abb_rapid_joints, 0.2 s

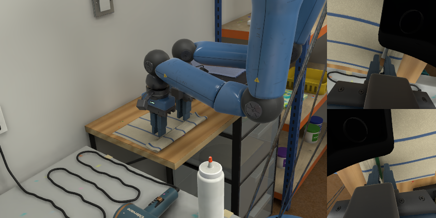R joints -43 13 88 -3 -99 -44, 415 81 33, 7 -1 -100, 100 -5 7, 14. L joints -2 -4 109 0 -101 -91, 423 205 34, 7 0 -100, -100 5 -7, 14. Torso joints 711. Base. Camera -195 931 579, 57 -69 -44, -79 -60 -7
T_ROB_R: MoveAbsJ [-43.1,13.1,88.1,-3.1,-98.5,-44.4], vmax, fine, tool0;
T_ROB_R: g_MoveTo 13.7;
T_ROB_L: MoveAbsJ [-1.8,-4.1,109.0,-0.1,-100.9,-91.1], vmax, fine, tool0;
T_ROB_L: g_MoveTo 13.7;
Set_torso [710.8];
Set_base [0.0,0.0,0.0];

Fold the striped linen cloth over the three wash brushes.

T_ROB_R: MoveAbsJ [-41.2,15.7,86.7,-2.4,-100.2,-46.2], vmax, fine, tool0;
T_ROB_R: g_MoveTo 16.7;
T_ROB_L: MoveAbsJ [-1.9,-0.9,107.8,-0.2,-103.2,-91.1], vmax, fine, tool0;
T_ROB_L: g_MoveTo 16.7;
Set_base [-0.1,0.0,0.0];
